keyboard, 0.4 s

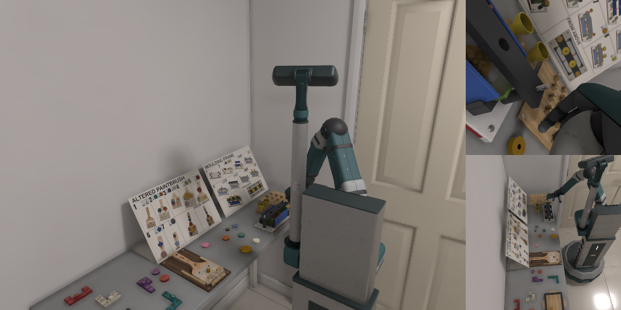R 305 823 1536, 28 93 24, -65 0 76, 24, tips 15 19 124, 16 74 126, 6 43 75. Base. Camera 870, -1 33 94, 100 3 0

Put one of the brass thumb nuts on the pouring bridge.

> d2 f14 w1 e1 x1
